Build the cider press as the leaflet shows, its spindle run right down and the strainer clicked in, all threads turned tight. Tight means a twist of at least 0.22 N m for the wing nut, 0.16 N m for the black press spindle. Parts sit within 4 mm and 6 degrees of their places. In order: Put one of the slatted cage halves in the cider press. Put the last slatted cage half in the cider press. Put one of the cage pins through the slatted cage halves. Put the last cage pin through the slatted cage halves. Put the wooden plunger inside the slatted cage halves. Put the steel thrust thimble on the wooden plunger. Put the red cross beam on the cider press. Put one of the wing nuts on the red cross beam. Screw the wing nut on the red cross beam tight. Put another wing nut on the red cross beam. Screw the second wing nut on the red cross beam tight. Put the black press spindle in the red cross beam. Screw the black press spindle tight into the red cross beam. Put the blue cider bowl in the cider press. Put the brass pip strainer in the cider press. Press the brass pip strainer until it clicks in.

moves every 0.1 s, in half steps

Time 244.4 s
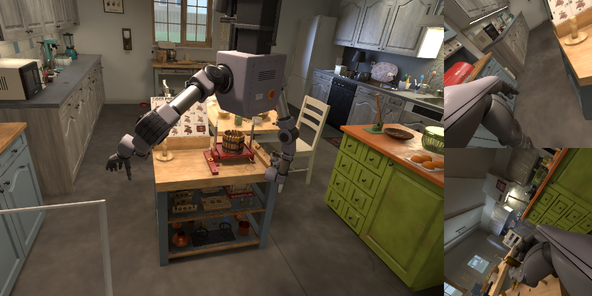C526 R604701654477487596597499523023t514528624i522566626m505566625r488542557l472540552e601635587 L392676530500600500571500430096t515512623i526395624m505394625r484394622l460398603e447585455

Rm500503500r500497507l501498506
Rr500499506l500499504
R501500494l500500503
R503500486t501500500l500500502
R505496469500502504500r500500501
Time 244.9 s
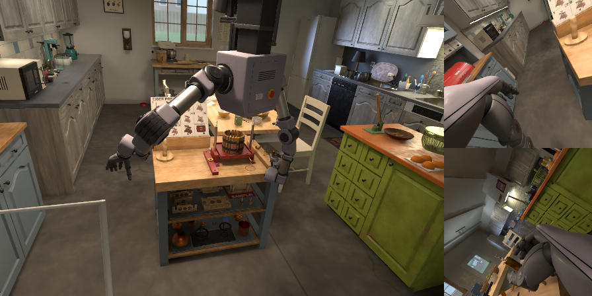C526 R604701653477487596597499523030t515524624i522569626m505569625r489540565l473538559e601635587 L392676530500600500571500430096t515512623i526395624m505394625r484394622l460398603e447585455

R506492455503504508500
R500484452510510521500
R489478465519516534500
R475474486527522548500
R466472503531526557500
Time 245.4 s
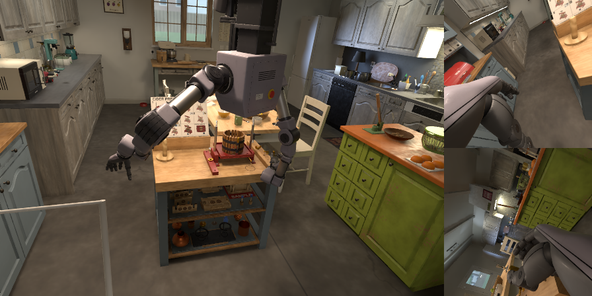C526 R603696644493471596597521514030t515524624i522569626m505569625r489540566l473538559e599634579 L392676530500600500571500430096t515512623i526395624m505394625r484394622l460398603e447585455

R461470516534528563500
R460470522534526563500
R460470526536526563500
R460470528536526561500
R460470528536526561500
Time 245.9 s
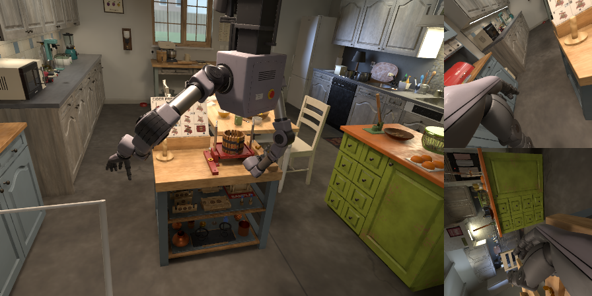C526 R595687649538452579573568507030t515524624i522569626m505569625r489540566l473538559e591636576 L392676530500600500571500430096t515512623i526395624m505394625r484394622l460398603e447585455

R460470528538526561500
R461470530538526561500
R461468530538526563500
R463470530538524563500
R463468530538524561500
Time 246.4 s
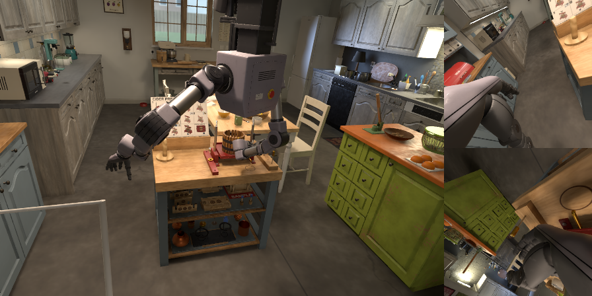C526 R586679655580464549528593523030t515524624i522569626m505569625r489540566l473538559e584638577 L392676530500600500571500430096t515512623i526395624m505394625r484394622l460398603e447585455

R461468532536524561500
R459468534536524563500
R459470534534522563500
R457472536532522563500
R453474538528520564500
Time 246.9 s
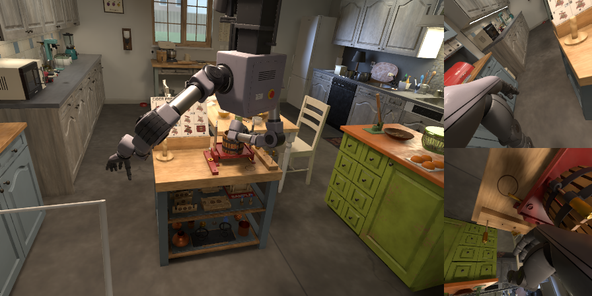C526 R576673663597506523482584552030t515524624i522569626m505569625r489540566l473538559e580640580 L392676530500600500571500430096t515512623i526395624m505394625r484394622l460398603e447585455

R450476543526518564500
R444476547524516568500
R440480548520514566500
R434484550516512569500
R428490551512508567500
